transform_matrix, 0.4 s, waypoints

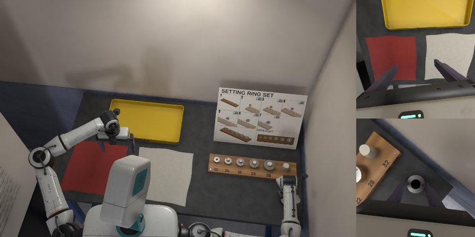R 322 -660 17, 8 -18 -98, -91 -41 0, 60. L 497 127 170, 0 0 -100, 0 -100 0, 128. Base. Camera -332 -199 1739, 54 3 -84, 3 -100 -2
right matrix: 0.397 -0.914 0.080 0.322 -0.896 -0.405 -0.180 -0.660 0.197 -0.001 -0.980 0.017; gripper: 0.060
left matrix: 1.000 0.002 0.000 0.497 0.002 -1.000 0.000 0.127 0.000 0.000 -1.000 0.170; gripper: 0.128
base: 0.000 0.000 0.000

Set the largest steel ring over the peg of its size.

right matrix: 0.409 -0.909 0.081 0.326 -0.891 -0.417 -0.178 -0.660 0.196 0.000 -0.981 0.051; gripper: 0.049
left matrix: 1.000 0.001 0.000 0.497 0.001 -1.000 0.000 0.127 0.000 0.000 -1.000 0.170
